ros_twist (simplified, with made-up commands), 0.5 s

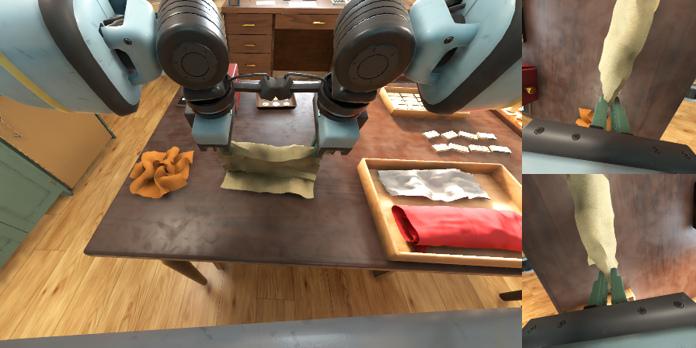R 498 -131 146, 24 -2 -97, 97 -9 24, 8. L 516 50 144, 24 -3 -97, -97 10 -24, 8. Base. Head -3 52. Camera 224 -4 423, 61 -3 -79, -5 -100 0

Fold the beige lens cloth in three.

right_twist: {linear: {x: 0.027, y: -0.003, z: -0.006}, angular: {x: 0.01, y: 0.00, z: -0.09}}
right_gripper: {position: 0.005}
left_twist: {linear: {x: 0.041, y: -0.004, z: -0.005}, angular: {x: 0.01, y: 0.00, z: -0.10}}
left_gripper: {position: 0.005}
cmd_vel: {linear: {x: 0.000, y: 0.000}, angular: {z: 0.000}}
head: {pan: 0.00, tilt: 0.00}
